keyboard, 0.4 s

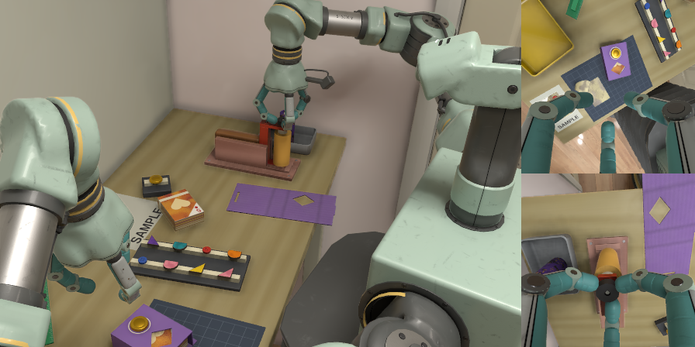R 64 626 1109, 0 100 -1, -78 0 -63, 24, tips 0 -21 132, 15 9 132, -15 15 132. L -170 509 515, 7 97 25, 24 -26 93, 41, tips 0 30 147, 25 -15 147, -23 -14 147. Base. Camera 744, 1 56 83, 100 -2 0

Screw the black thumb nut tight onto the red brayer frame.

R> d1 r33 z47 thumb 0 -22 14 index 26 15 16 middle -20 8 14 L> z11
